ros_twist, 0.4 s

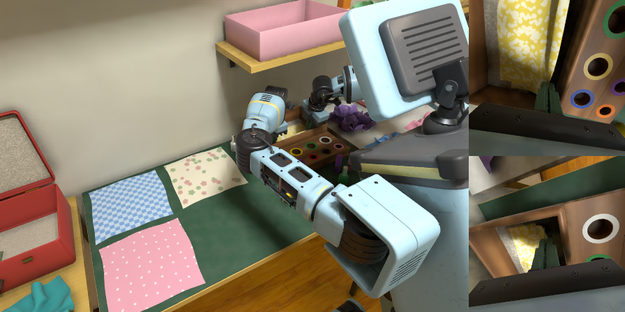R 655 -88 50, 23 0 -97, -97 1 -23, 2. L 646 94 58, 8 -1 -100, -100 0 -8, 2. Base. Camera -147 616 762, 71 -32 -63, -46 -89 -7

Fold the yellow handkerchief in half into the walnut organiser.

right_twist: {linear: {x: 0.000, y: 0.000, z: 0.000}, angular: {x: 0.00, y: 0.00, z: 0.00}}
right_gripper: {position: 0.017}
left_twist: {linear: {x: 0.000, y: 0.000, z: 0.000}, angular: {x: 0.00, y: 0.00, z: 0.00}}
left_gripper: {position: 0.017}
cmd_vel: {linear: {x: 0.000, y: 0.000}, angular: {z: 0.000}}
